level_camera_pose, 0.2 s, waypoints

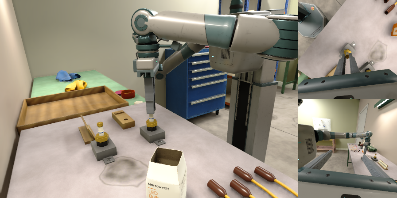R 37 43 1105, 41 10 -91, -91 7 -40, 128. L -5 231 579, 0 100 0, -16 0 -99, 15. Camera 333, -2 32 95, 100 5 0
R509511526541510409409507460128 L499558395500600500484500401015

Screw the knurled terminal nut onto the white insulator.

L498558395500600501482500402011
